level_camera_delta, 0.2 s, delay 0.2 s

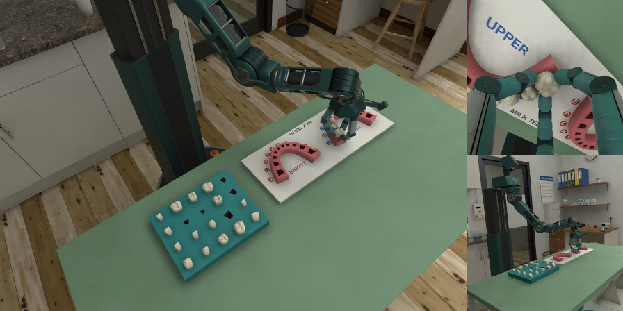R 282 722 647, 0 100 0, -69 0 -72, 26, tips 0 -20 153, 19 11 152, -19 11 152. Base. Camera 776, -5 78 62, 100 7 0

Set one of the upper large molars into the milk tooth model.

R500506500500500500485t500506498i493496497m508495497 B500500500
